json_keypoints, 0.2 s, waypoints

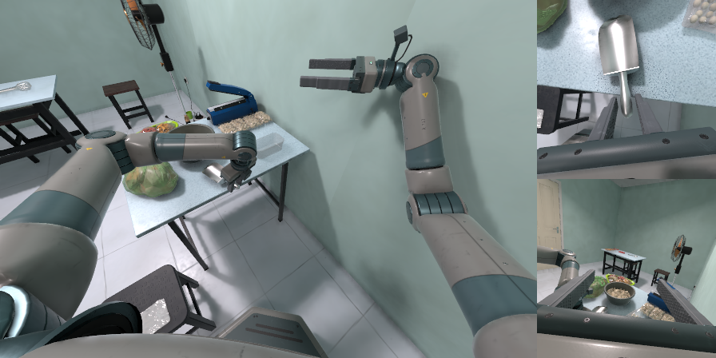R 722 -3 417, 14 99 -7, 99 -14 2, 128. L 598 233 23, 17 30 -94, 87 -50 0, 36. Camera 134 14 602, 66 11 -74, 17 -99 0
{"right": {"points": [704.9, -121.1, 425.5, 649.0, 8.0, 415.8, 795.5, -13.3, 418.0]}, "left": {"points": [577.1, 197.3, 136.1, 622.4, 218.7, 23.4, 573.4, 246.8, 23.2]}}

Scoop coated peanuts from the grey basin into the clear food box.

{"right": {"points": [705.2, -121.0, 425.2, 649.4, 8.1, 415.5, 795.8, -13.3, 417.9]}, "left": {"points": [570.6, 184.8, 130.2, 623.9, 221.3, 25.3, 575.0, 249.3, 25.3]}}
